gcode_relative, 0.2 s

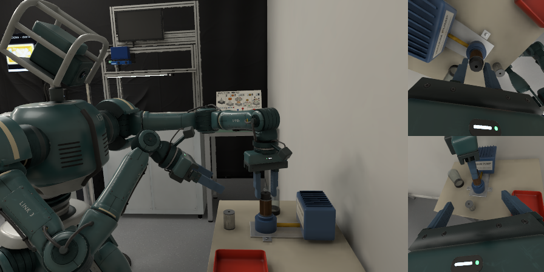R 464 104 168, 64 52 -57, 63 -78 -1, 110. L 583 195 116, 0 1 -100, -79 -61 0, 36. Base. Camera 814 -642 457, -44 88 -20, 90 44 -4

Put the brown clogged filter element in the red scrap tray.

T2 G91 G1 X0.0 Y0.0 Z0.0 A0.0 B0.0 C-22.6 S35.8
